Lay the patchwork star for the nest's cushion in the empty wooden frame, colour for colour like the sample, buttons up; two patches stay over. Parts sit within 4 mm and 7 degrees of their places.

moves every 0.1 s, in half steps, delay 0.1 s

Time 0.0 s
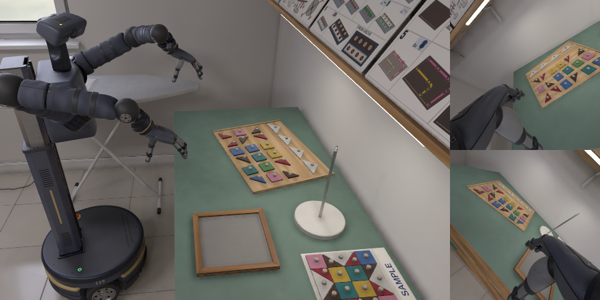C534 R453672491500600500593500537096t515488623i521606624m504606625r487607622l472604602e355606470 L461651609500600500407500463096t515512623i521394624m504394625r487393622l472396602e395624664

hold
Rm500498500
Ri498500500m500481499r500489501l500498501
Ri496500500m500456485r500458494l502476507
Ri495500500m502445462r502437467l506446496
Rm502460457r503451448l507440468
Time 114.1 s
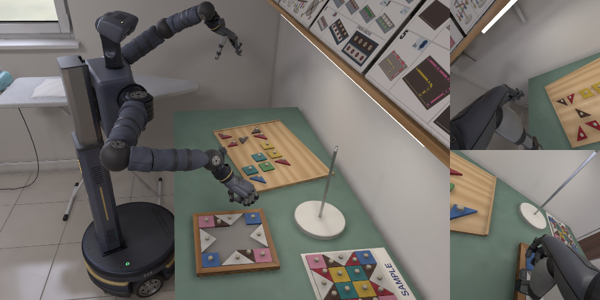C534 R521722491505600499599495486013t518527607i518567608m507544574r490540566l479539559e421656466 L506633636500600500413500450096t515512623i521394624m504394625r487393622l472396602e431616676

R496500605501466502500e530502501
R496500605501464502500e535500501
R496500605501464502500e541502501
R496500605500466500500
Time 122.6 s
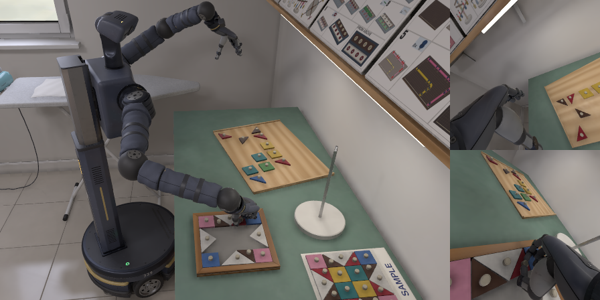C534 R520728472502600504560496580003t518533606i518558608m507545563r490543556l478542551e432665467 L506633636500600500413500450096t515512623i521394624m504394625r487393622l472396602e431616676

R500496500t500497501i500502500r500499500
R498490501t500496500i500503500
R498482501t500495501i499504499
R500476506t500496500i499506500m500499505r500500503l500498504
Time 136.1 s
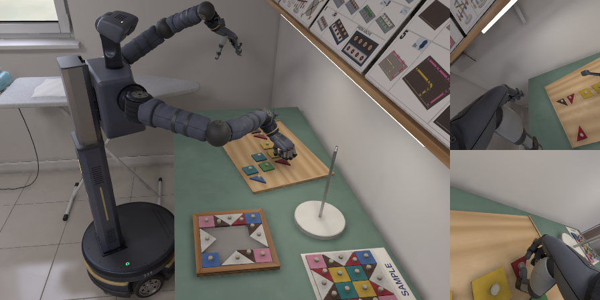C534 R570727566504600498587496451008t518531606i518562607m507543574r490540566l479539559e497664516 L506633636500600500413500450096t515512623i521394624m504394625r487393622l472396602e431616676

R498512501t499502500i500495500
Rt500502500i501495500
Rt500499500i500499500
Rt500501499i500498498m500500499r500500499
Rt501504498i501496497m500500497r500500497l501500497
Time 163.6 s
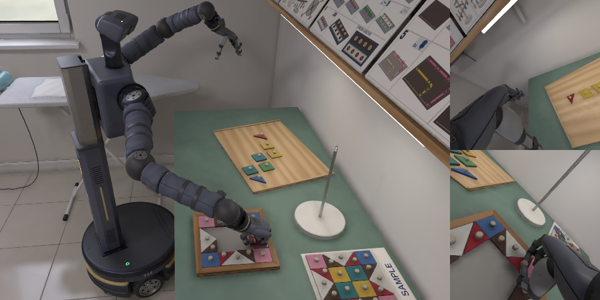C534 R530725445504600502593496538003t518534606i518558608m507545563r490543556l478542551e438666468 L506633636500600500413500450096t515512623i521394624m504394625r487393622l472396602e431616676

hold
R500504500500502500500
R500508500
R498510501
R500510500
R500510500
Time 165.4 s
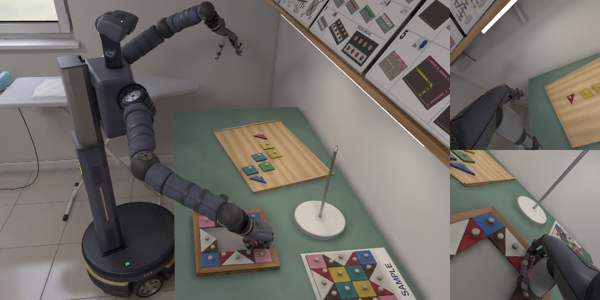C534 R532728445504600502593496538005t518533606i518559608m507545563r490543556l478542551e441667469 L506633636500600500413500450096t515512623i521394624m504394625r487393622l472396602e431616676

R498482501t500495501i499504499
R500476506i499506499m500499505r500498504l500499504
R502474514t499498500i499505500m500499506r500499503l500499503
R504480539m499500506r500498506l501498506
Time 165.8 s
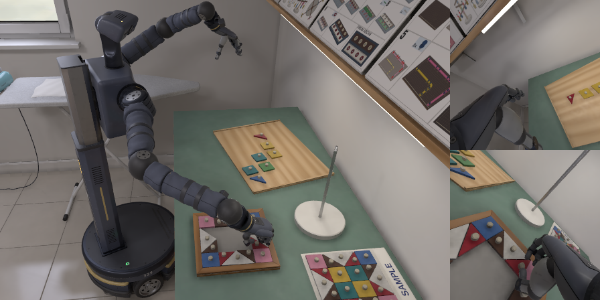C534 R532724446504600502593496538012t518528607i518565607m507544566r490542558l478541553e440666469 L506633636500600500413500450096t515512623i521394624m504394625r487393622l472396602e431616676

R508488564500498500500m499500506r500499504l500499503
R510494587500494500500m500499505r500500504l500500503
R510498597500492500500r500500502l500500502
R511500604500492500500r500500502l501499502e490496498
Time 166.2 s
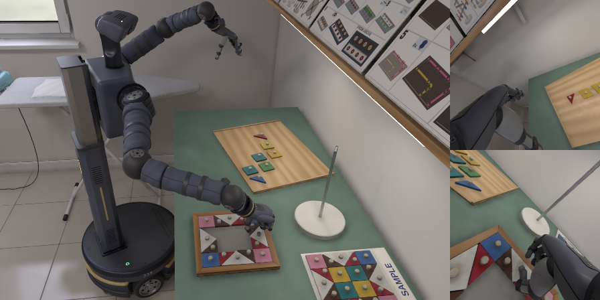C534 R533722460504600502592496540013t517527606i517567608m506543573r490541563l478540557e436664468 L506633636500600500413500450096t515512623i521394624m504394625r487393622l472396602e431616676

R511500604502494499500r500500502l501500501
R511498604502494499500r500500502l501500501
R510498603500492500500r500499501l500500501
R511500604500492500500
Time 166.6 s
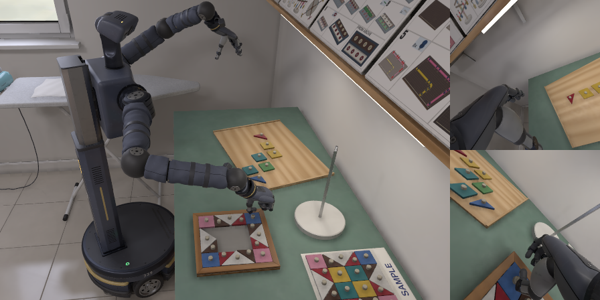C534 R536722483504600502589496545013t517527606i517567608m507543574r490541566l479539559e435662467 L506633636500600500413500450096t515512623i521394624m504394625r487393622l472396602e431616676

R513500603500492500500
R513500603500492500500
R511500604503492500500e538500510
R511498604503492500500
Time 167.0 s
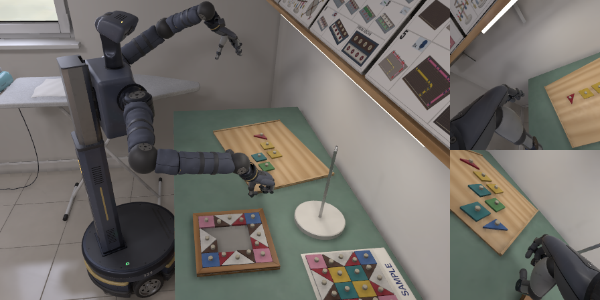C534 R538722505504600502587496550013t517527606i517567608m507543574r490540566l479539560e441659468 L506633636500600500413500450096t515512623i521394624m504394625r487393622l472396602e431616676

R510498603500494500500
R510500603500494500500
R511500604500492500500
R511498604500492500500
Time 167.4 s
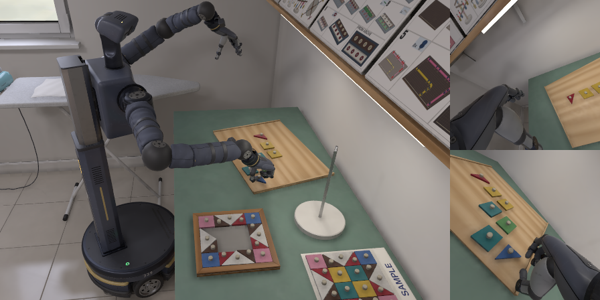C534 R540722527503600502584496554013t517527606i517567608m507543574r490540566l479539560e450658471 L506633636500600500413500450096t515512623i521394624m504394625r487393622l472396602e431616676

R513500603500492500500
R511500601502492499500
R510500603502494499500
R510500603500494500500
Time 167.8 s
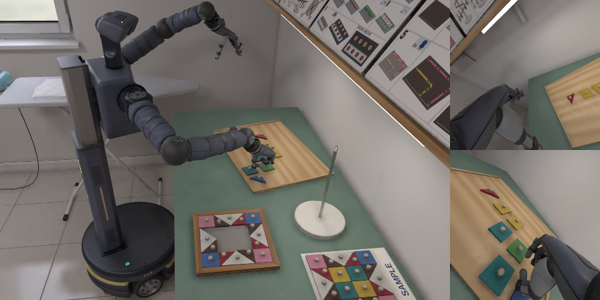C534 R543722549503600503581495559013t517527606i517567608m507543574r490540566l479539560e464658478 L506633636500600500413500450096t515512623i521394624m504394625r487393622l472396602e431616676

R511498604500492500500
R513498603500492500500e567496556
R513500603499494498500e565494560
R511498604500494497500e561496567
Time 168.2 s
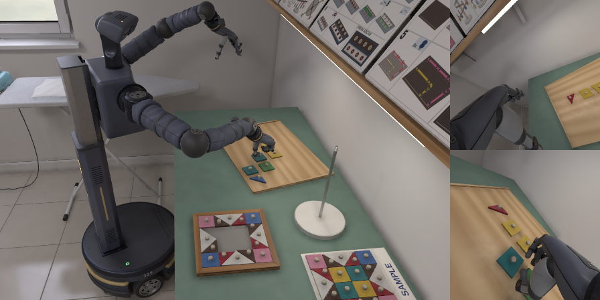C534 R545722572503600503577496563013t517527606i517567608m507543574r490540566l479539560e478658489 L506633636500600500413500450096t515512623i521394624m504394625r487393622l472396602e431616676

R510500603500492500500e558498569
R510498603500492500500e552496574
R511500601502492499500
R513500603502494499500
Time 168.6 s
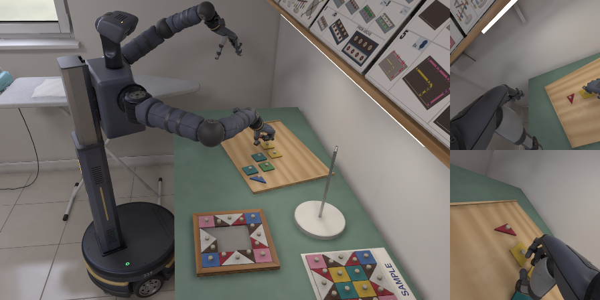C534 R547722594503600503574496567013t517527606i517567608m507543574r490540566l479539560e491657504 L506633636500600500413500450096t515512623i521394624m504394625r487393622l472396602e431616676

R511502601500494500500
R509508590500494500500
R506516574500494500500
R504514550
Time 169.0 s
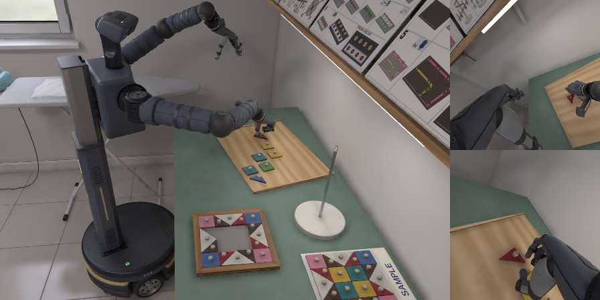C534 R549723614502600503571496571013t517527606i517567608m507543574r490540566l479539560e499658522 L506633636500600500413500450096t515512623i521394624m504394625r487393622l472396602e431616676

R504508529500498497500
R502504511
hold
hold
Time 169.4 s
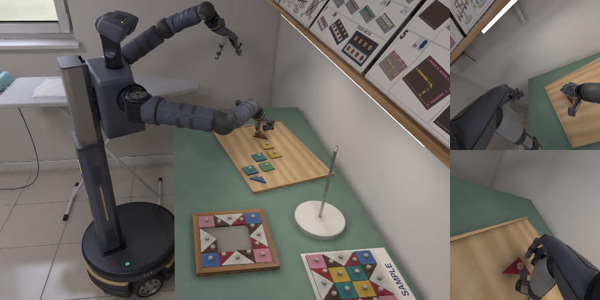C534 R550725620503600503570496572013t517527606i517567608m507543574r490540566l479539560e501660529 L506633636500600500413500450096t515512623i521394624m504394625r487393622l472396602e431616676

R500512500t501504500i501496500e501498504
R498526501t501505500i501495500
R498524501i500495500
R499512498t500502500i500495500
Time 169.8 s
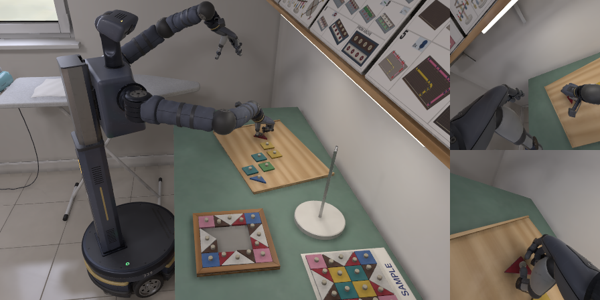C534 R550728620503600503570496572007t518531606i518563608m507543574r490540566l479539560e501660530 L506633636500600500413500450096t515512623i521394624m504394625r487393622l472396602e431616676

R499502498t500501500i501495500
Rt500502500i501495500
Rt500499500i500499500
Rt500501498i500498498l500500499
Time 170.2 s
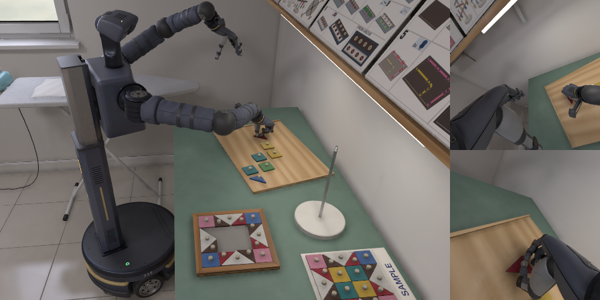C534 R550729620503600503570496572004t518532607i519558609m507543574r490540566l479539560e501661530 L506633636500600500413500450096t515512623i521394624m504394625r487393622l472396602e431616676

Rt500504497i500496497m500500497r500500497l501500497
Rt500506497i501495497
R500490500t500504498m500500497r500500497l501501497
R500478500t500505498i501493497m500500497r500500497l501500497
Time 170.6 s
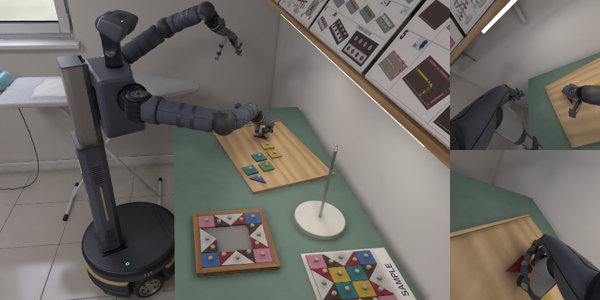C534 R550729620503600503570496572002t518534605i518558607m507543571r490540563l479539557e501661530 L506633636500600500413500450096t515512623i521394624m504394625r487393622l472396602e431616676

R499468496m500500497l500500498
R495464488m500500497r500500497l500500498
R488466468m500500497r500500497l500500498
R481472445501502502500
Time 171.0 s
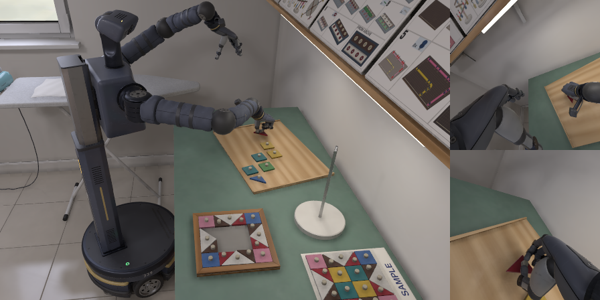C534 R549722618504600503569495572002t518534606i518558608m507543567r490540560l479540554e501658527 L506633636500600500413500450096t515512623i521394624m504394625r487393622l472396602e431616676

R473484420501504502500m500500497r500501498l500501498
R467494404500504500500
R463500400500504500500
R463500400498504501500m500501499r499501499l500501499
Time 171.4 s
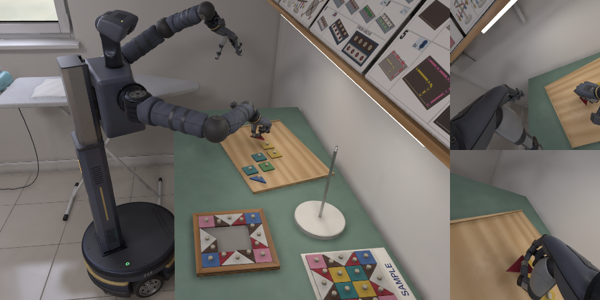C534 R543719600504600503571495570002t518534606i518558608m507543564r490541557l479540552e495657511 L506633636500600500413500450096t515512623i521394624m504394625r487393622l472396602e431616676

R463502400498504501500
R464502398498506501500
R464500398m500501499r500502499
R463498400501504502500
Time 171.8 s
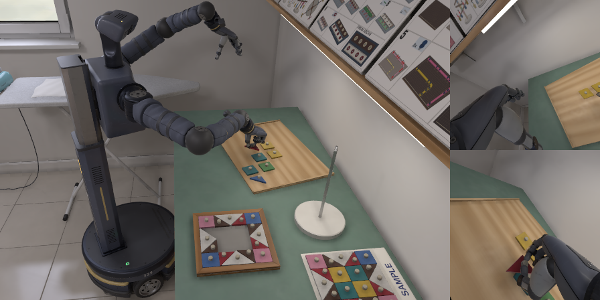C534 R536720579504600503574495567003t518534606i518558608m507544563r490541557l478541551e482657493 L506633636500600500413500450096t515512623i521394624m504394625r487393622l472396602e431616676

R463500400501506502500
R464500398e411504440
R466500400498504501500e404508448
R464500401498506501500e402508455
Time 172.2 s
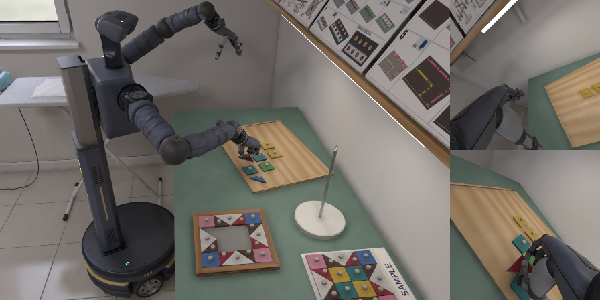C534 R528720557504600503576495565003t518534606i518558608m507545562r490543556l478541551e463657478 L506633636500600500413500450096t515512623i521394624m504394625r487393622l472396602e431616676

R464500401e402508461
R466500400500504500500
R464500398500506500500
R463500400
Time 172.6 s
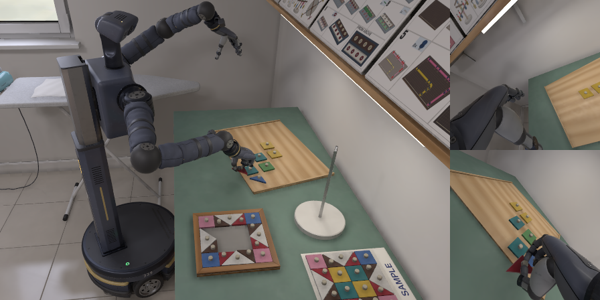C534 R521720535504600503579495562003t518534606i518558608m507545562r490543556l478541551e442659469 L506633636500600500413500450096t515512623i521394624m504394625r487393622l472396602e431616676

R463500400498504501500e411506490
R464500398498506501500
R466500400501506502500
R466500400500504500500
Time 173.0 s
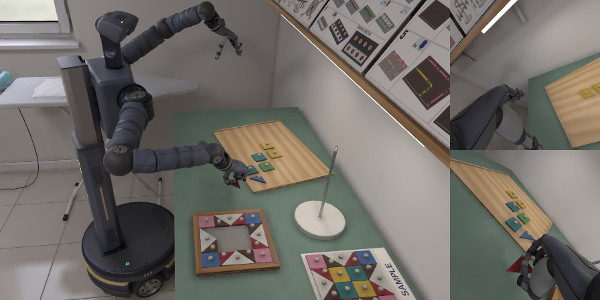C534 R513720513504600502581495558003t518534606i518558608m507545562r490543556l478541551e423660466 L506633636500600500413500450096t515512623i521394624m504394625r487393622l472396602e431616676

R464500398500504500500e434518507
R464500398498504501500e444522509
R463500400498506501500
R464500401
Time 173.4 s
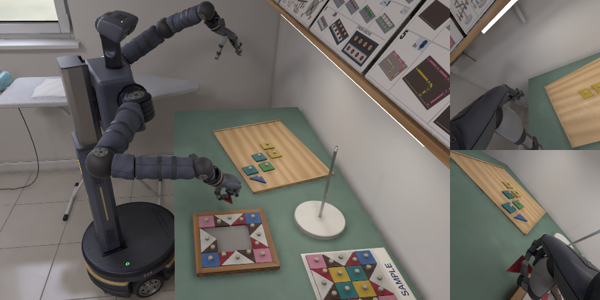C534 R506720491504600502583495556003t518534606i518558608m507545562r490543556l478541551e408663467 L506633636500600500413500450096t515512623i521394624m504394625r487393622l472396602e431616676

R466500400500504500500
R467500401500506500500
R469504410
R472508426498504501500
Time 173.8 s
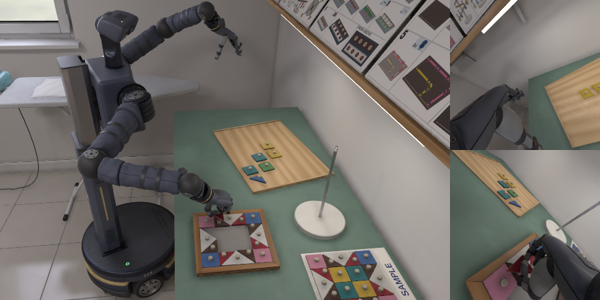C534 R498720470504600503585495552003t518534606i518558608m507545562r490543556l478541551e401666469 L506633636500600500413500450096t515512623i521394624m504394625r487393622l472396602e431616676

R482514449
R491520471
R495520486
R498514494
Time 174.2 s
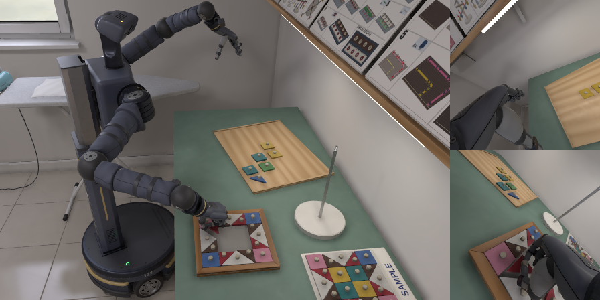C534 R495723460504600502586495551003t518534606i518558608m507545562r490543556l478541551e400668470 L506633636500600500413500450096t515512623i521394624m504394625r487393622l472396602e431616676

hold
R498502501
hold
hold
R500502500500504500500
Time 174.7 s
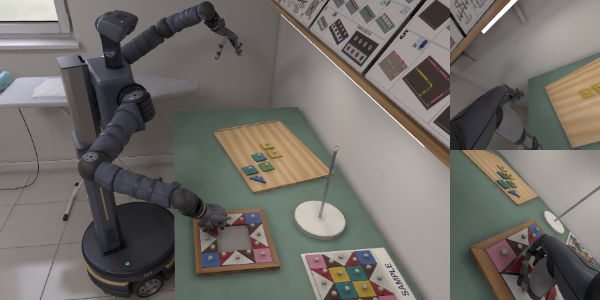C534 R495725460504600502586496551003t518534606i518558608m507545562r490543556l478541551e400669470 L506633636500600500413500450096t515512623i521394624m504394625r487393622l472396602e431616676

R500504500
R500508500t501504498
R501510502500502500500
R501510502
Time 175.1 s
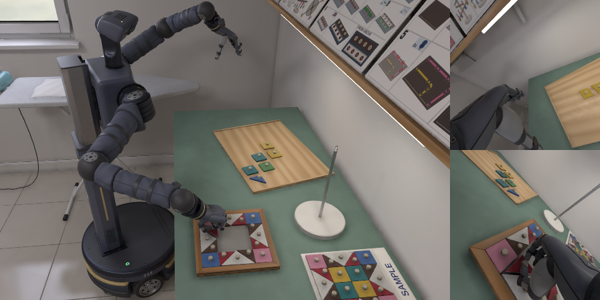C534 R495726460504600502587496550003t518534606i518558608m507545562r490543556l478541551e400669470 L506633636500600500413500450096t515512623i521394624m504394625r487393622l472396602e431616676

R500510500
R496508501
R493504501
R491502502
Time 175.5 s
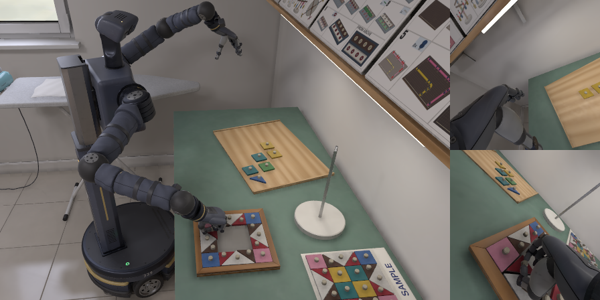C534 R495728460504600502587496549003t518534606i518558608m507545562r490543556l478541551e400670470 L506633636500600500413500450096t515512623i521394624m504394625r487393622l472396602e431616676

R491502502500498500500
R494500502
hold
hold
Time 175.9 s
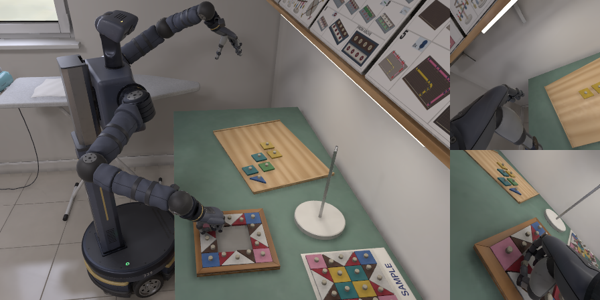C534 R493728460504600502587496550003t518534606i518558608m507545562r490543556l478541551e399670470 L506633636500600500413500450096t515512623i521394624m504394625r487393622l472396602e431616676

Rt500503499i501495498
R500498500t500501499i500498499
Rt500499500i500501500
R500496500t500498500i500502500
R500488500t500496501i500503500
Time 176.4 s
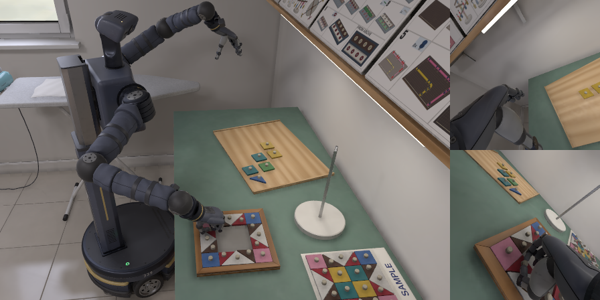C534 R493728460504600502587496550004t518533606i518559608m507545562r490543556l478541551e399670470 L506633636500600500413500450096t515512623i521394624m504394625r487393622l472396602e431616676

R498482501t500495501i499504500
R500476506t499495500i499507500m500499505r500498504l500500503
R505474514t499498499m500498507r500499504l500499503
R516480537i500503499m500499508r500498507l501498506
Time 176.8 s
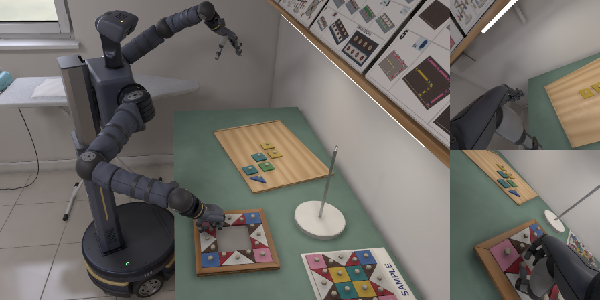C534 R493725460504600502587496550012t518528607i518564608m507545564r490542557l478541552e398669470 L506633636500600500413500450096t515512623i521394624m504394625r487393622l472396602e431616676

R527490559500498500500m500500506
R536494578500494500500m499500504r500500503l500500503
R541498589500494500500m499500503r500500502l500500502
R543500595502494499500r500500502l500500502
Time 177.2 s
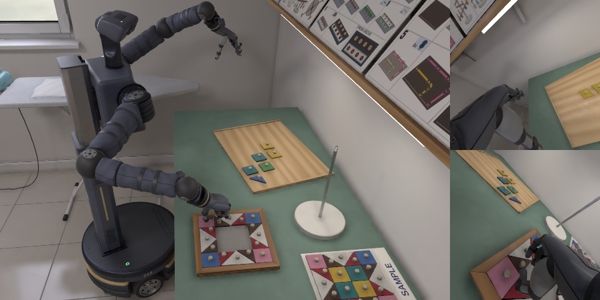C534 R498722472504600502586496552013t517527606i518567607m506543573r490540564l479539557e400666469 L506633636500600500413500450096t515512623i521394624m504394625r487393622l472396602e431616676

R540500595502494499500m500500501e540496491
R542498594500494500500r500500501
R543498595500492500500
R542500596500492500500
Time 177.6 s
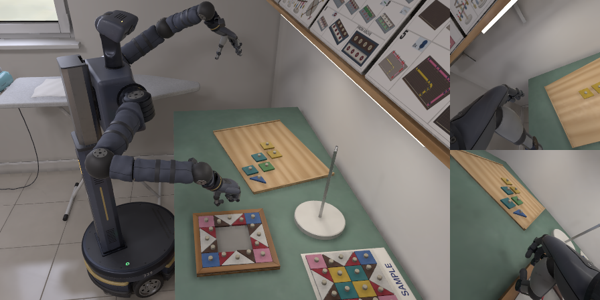C534 R507722492504600502583496555013t517527606i518567607m506543574r490540565l478539559e409663467 L506633636500600500413500450096t515512623i521394624m504394625r487393622l472396602e431616676

R540500595502494499500
R542500594502494499500e574494499
R542500594500494500500e579496503
R543498595500494500500e583496507
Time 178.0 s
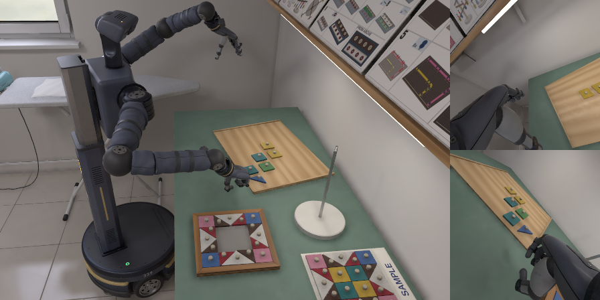C534 R516722513503600503580496560013t517527606i518567607m506543574r490540566l478539559e424660466 L506633636500600500413500450096t515512623i521394624m504394625r487393622l472396602e431616676

R543498595499494498500
R542500594500492497500
R540502592502492499500
R535510583
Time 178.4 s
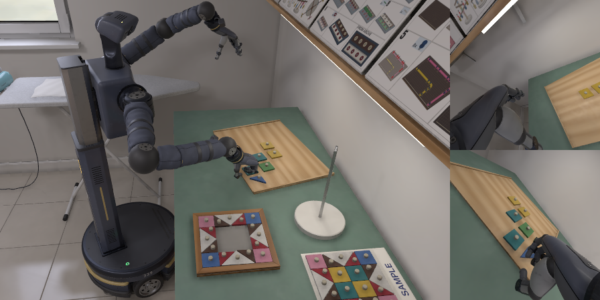C534 R525722533503600502577496564013t517527606i518567607m506543574r490540566l478539559e443659469 L506633636500600500413500450096t515512623i521394624m504394625r487393622l472396602e431616676

R529516567500496500500
R521514545
R512508526
R504502510500498497500
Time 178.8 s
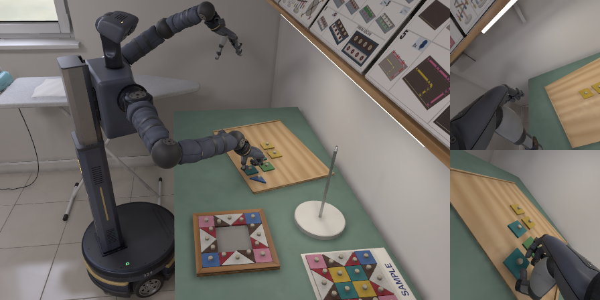C534 R532724548503600503575496566013t517527606i518567607m506543574r490540566l478539559e458658475 L506633636500600500413500450096t515512623i521394624m504394625r487393622l472396602e431616676

R500500503
R498500501500500500500
hold
hold
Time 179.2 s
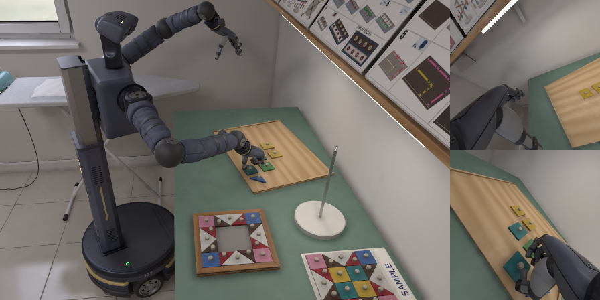C534 R532725549504600503574495567013t517527606i518567607m506543574r490540566l478539559e459658476 L506633636500600500413500450096t515512623i521394624m504394625r487393622l472396602e431616676

R500512500t500504500i500496500
R499524498t500505500
R499522498i500495500
R500512500i500495500
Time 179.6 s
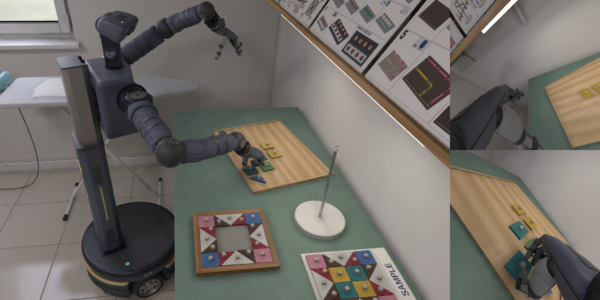C534 R532727549503600503575496567009t517530606i518564607m506543574r490540566l478539559e460658476 L506633636500600500413500450096t515512623i521394624m504394625r487393622l472396602e431616676

hold
R500502500t500501500i500495500
Rt500502500i500495500
Ri500501500
Rt500500499i500498498
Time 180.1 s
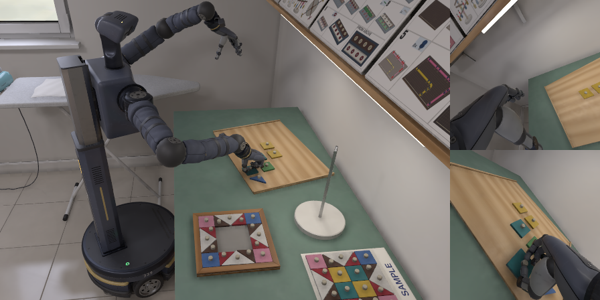C534 R532729549503600503574495567003t517533606i518559608m506543574r490540566l478539559e461658476 L506633636500600500413500450096t515512623i521394624m504394625r487393622l472396602e431616676

R500498500t501502498i501496497m500500497r500500498l501500498
R500490500t501504498i501494497r500500497
R499478498m500500497l501500497
R497468497t500505498i501494498m500500497r500500497
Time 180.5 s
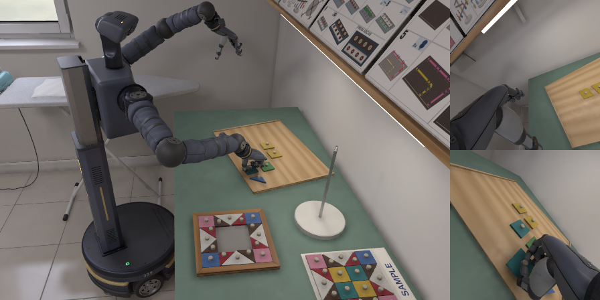C534 R532728549503600503575496567002t518534605i518558607m506543571r490540563l479539558e460658476 L506633636500600500413500450096t515512623i521394624m504394625r487393622l472396602e431616676

R495464488500502500500m500500497r500500497l500500498
R491466468500510500500t500505498m500500497l500500498
R485474444500522500500m500500497r500500497l500500498
R480484422500536500500e430508474
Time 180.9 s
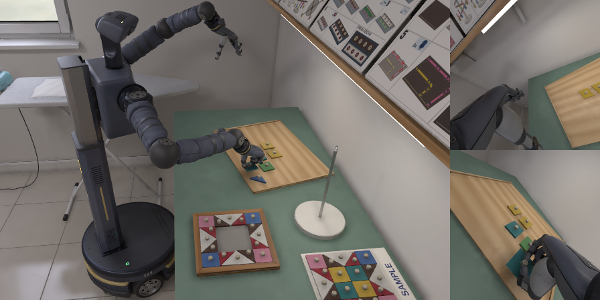C534 R531721544504600503578495563002t518534606i518558608m506543568r490540560l479540555e456658474 L506633636500600500413500450096t515512623i521394624m504394625r487393622l472396602e431616676

R475494408500546500500m500500497r500501497l500501498e420514475
R473498405500552500500
R473500405500552500500
R474502403498552501500m500501498r499501499l500501498
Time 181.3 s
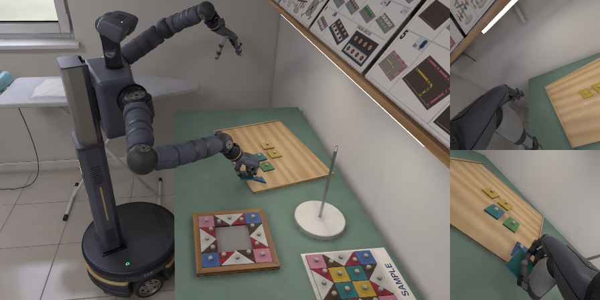C534 R526719525505600502595495532002t518534606i518558608m506543565r490541557l479540553e439660468 L506633636500600500413500450096t515512623i521394624m504394625r487393622l472396602e431616676

R476500402498552501500
R474500403500552500500e442512497
R474500403500552500500m500501499r500501499e442512497
R474500403498552501500e452510500
